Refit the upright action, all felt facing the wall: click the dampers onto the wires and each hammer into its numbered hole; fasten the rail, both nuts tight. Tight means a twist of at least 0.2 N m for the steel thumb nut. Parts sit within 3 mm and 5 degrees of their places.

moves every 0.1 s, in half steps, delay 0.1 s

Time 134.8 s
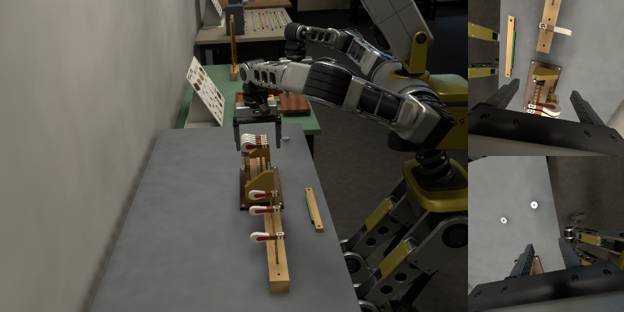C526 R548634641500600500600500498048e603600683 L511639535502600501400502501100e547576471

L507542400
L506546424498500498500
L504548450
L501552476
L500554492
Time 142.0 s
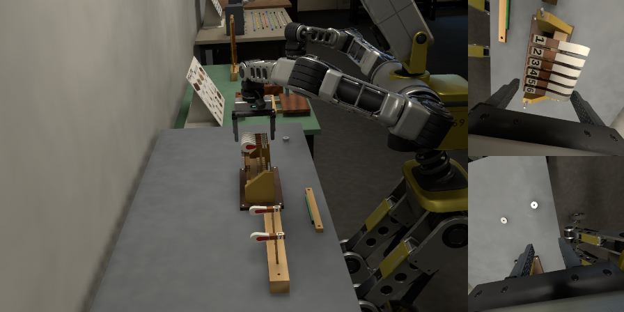C526 R548634641500600500600500498048e603599683 L509646576500600500400500501100e540580512

hold
L500480500
L500460500
L500450500
L500450494
L501464476
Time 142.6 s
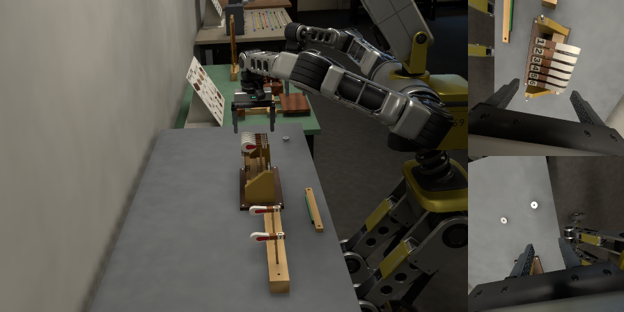C526 R548634641500600500600500498048e603599683 L509636576500600500400500501100e542576512

L500480452
L502494420500500498500
L503500394e507482402
L502508378500500498500e513488389
L502512372e519498387
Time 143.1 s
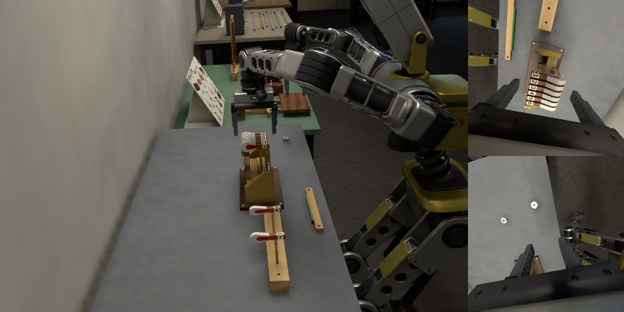C526 R548634641500600500600500498048e603599683 L509634553500600500400500501100e544572490

L502514370500500498500e525506389
L504514370e533512392
L504516370498502496500e537518398
L504518370e544522406
L502518370e550526410
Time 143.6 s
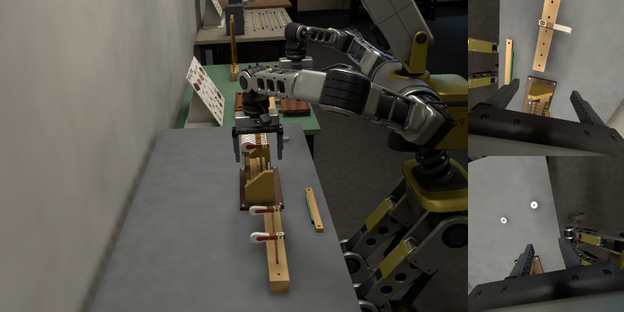C526 R548634641500600500600500498048e603599683 L510639517502600501400502502100e553576461

L504518370e552530417
L504518370500500498500e555532425
L504520370
L502522374498498498500
L503524384
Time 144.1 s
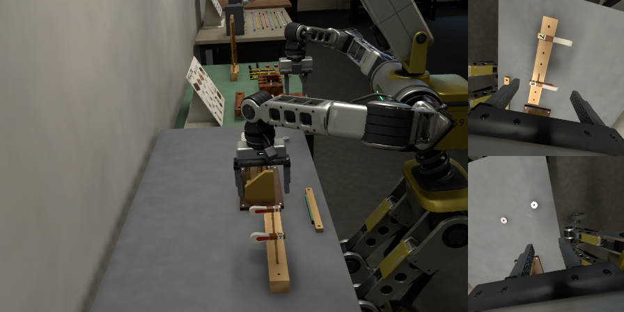C526 R548634641500600500600500498048e603599683 L511644482503600501400503501100e568586440

L502530410498500498500e532540466
L501536436
L498544466
L499552488
L500552498
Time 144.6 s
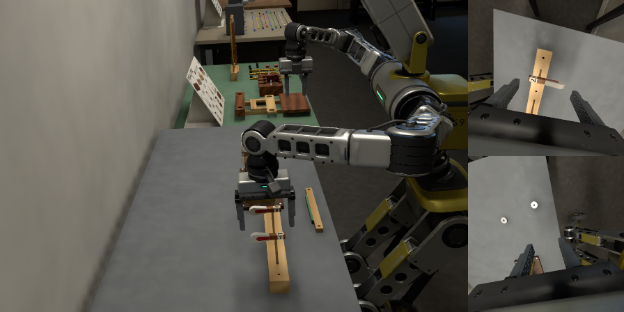C526 R548634641500600500600500498048e603599683 L511655467504600500400504501100e573594435

L500542502500500500500
L500524502
hold
hold
hold
L500500500500500500467
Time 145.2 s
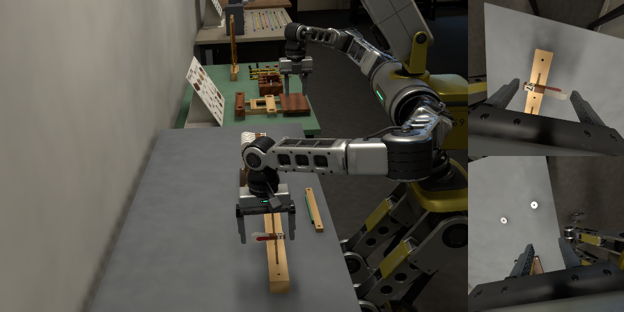C526 R548634641500600500600500498048e603599683 L511661467504600500400504501100e573595435

hold
hold
hold
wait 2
L500482500
L500462500
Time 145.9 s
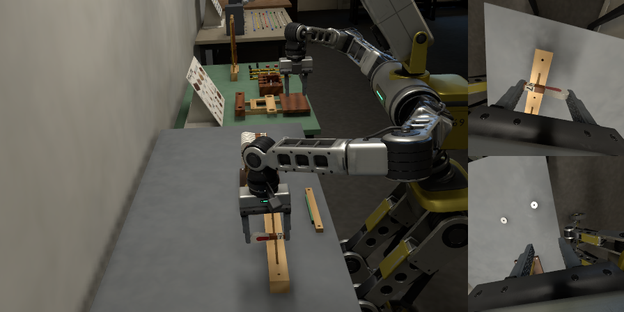C526 R548634641500600500600500498048e603599683 L511661467504600500400504502079e573595435

L500440502
L500428506
L499420522
L498416544e485460521
L498416576e474450533
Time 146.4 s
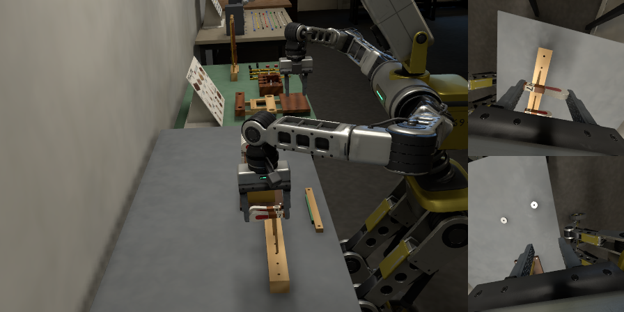C526 R548634641500600500600500498048e603599683 L511642470504600500400504501079e572589437

L499420602500500500500e462446546
L498430618500500502500e455446556
L496442624e451450566
L496452626e453454574
L496460628e456458580
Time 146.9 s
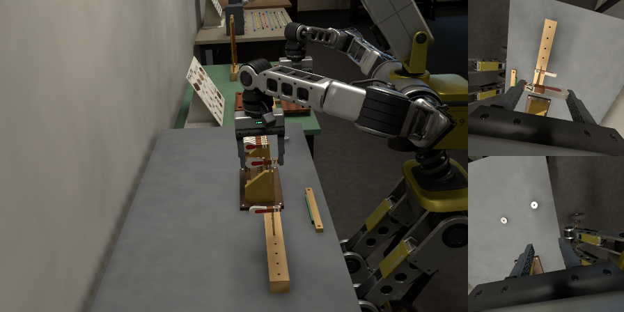C526 R548634641500600500600500498048e603600683 L511623500503600500400503501079e560574453

L496466628502500502500e458462586
L498472626
L498474626500500502500
L496476628
L496478628500500502500
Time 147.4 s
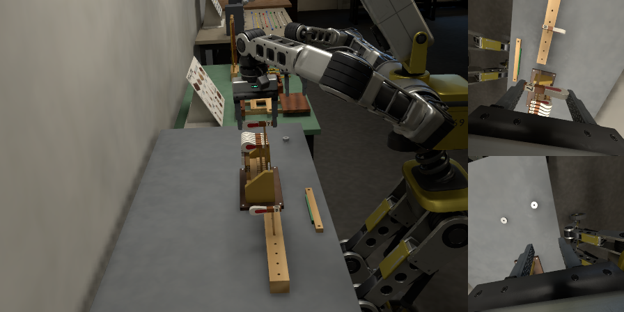C526 R548634641500600500600500498048e603599683 L510614534502600499400502501079e549567480

L496480626e487488613
L496482624502500504500
L498486622
L497494610
L496504590
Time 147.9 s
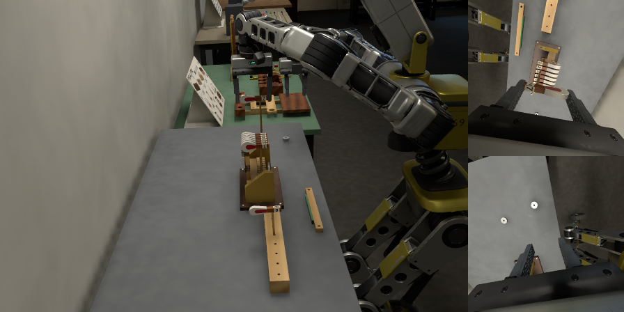C526 R548634641500600500600500498048e603599683 L509610569501600500400501501079e547567512

L497520558
L497538530500500502500
L498560510
L500578502
L500588500
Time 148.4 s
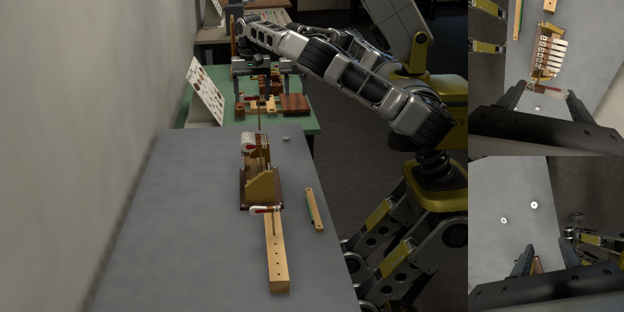C526 R548634641500600500600500498048e603599683 L509620580500600500400500501079e545573519

L498588500e485524487
L500576500
L500556500
L500530500
L500510498
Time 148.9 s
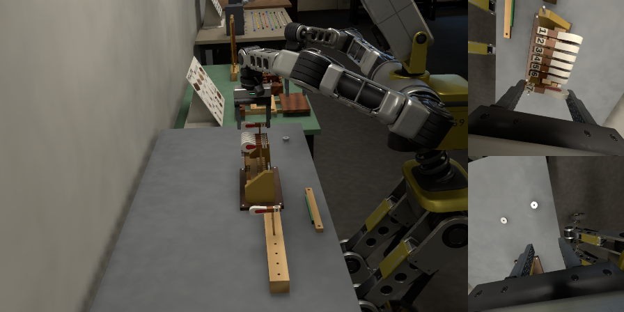C526 R548634641500600500600500498048e603599683 L509640580500600500400500501079e542579517

hold
hold
L500500500
L498504498
L498510498
L500514500
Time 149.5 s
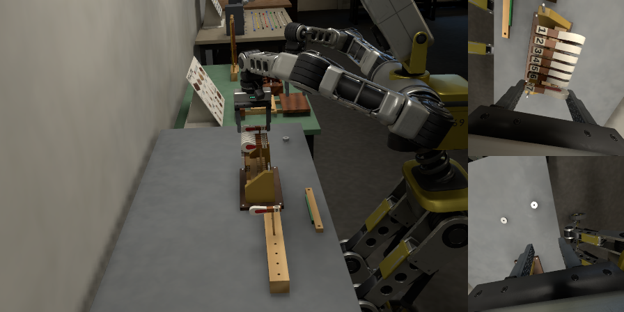C526 R548634641500600500600500498048e603599683 L508641580500600500400500501079e542579516

hold
L500504500
hold
hold
L500508500
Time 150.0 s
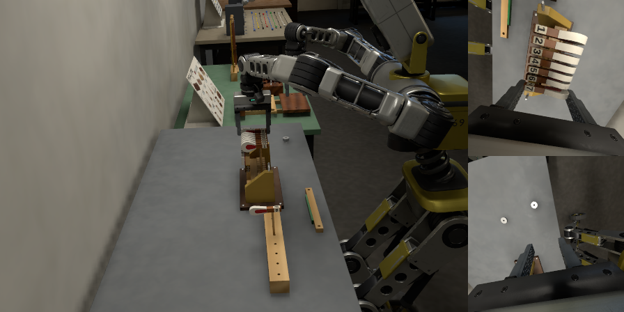C526 R548634641500600500600500498048e603599683 L508642580500600500400500501079e542580516

L500516500
L500522500
L500524500
L502520500
hold
